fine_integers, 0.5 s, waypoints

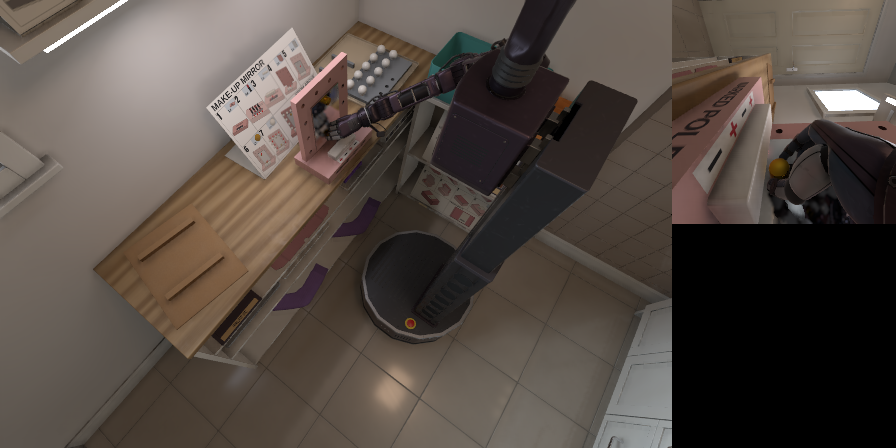R 502 -37 875, 74 24 -63, -2 94 34, 14, tips 12 21 104, 13 57 105, 6 36 59, -8 34 53, -18 33 48. Base. Camera -22 556 1817, 29 -32 -90, -79 -61 -4
50244,-3651,87488,1512,22729,4039,1356,1166,2070,10412,1266,5725,10490,553,3646,5914,-811,3372,5337,-1772,3312,4801,0,0,0

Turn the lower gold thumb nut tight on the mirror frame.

50256,-3429,87606,-2551,22393,-5298,1052,1308,2441,10322,1365,5485,10397,553,3648,6216,-812,3374,5545,-1785,3310,5007,-2,12,1
